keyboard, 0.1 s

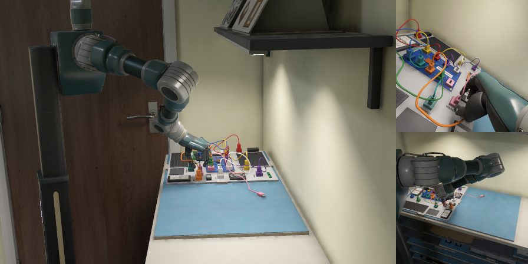R -11 529 1732, 8 99 14, 99 -9 8, 13, tips 15 27 124, 15 67 125, 6 43 74, -10 40 66, -22 39 59. Camera 593, -1 23 97, 100 3 0

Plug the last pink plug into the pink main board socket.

> d1 r17 s1 k2 q1 x1
